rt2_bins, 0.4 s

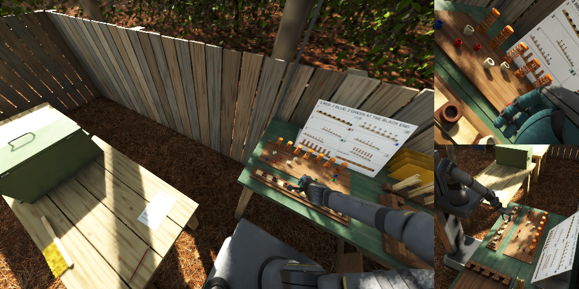R 452 3 62, 6 -3 -100, 100 0 6, 18, tips 11 23 104, 21 54 105, 4 54 105. Base. Camera 5 198 725, 54 33 -77, 52 -86 0

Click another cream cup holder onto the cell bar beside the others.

0 192 161 129 132 131 128 165 128 126 128 127 130 128 128 130 128 128 128 128
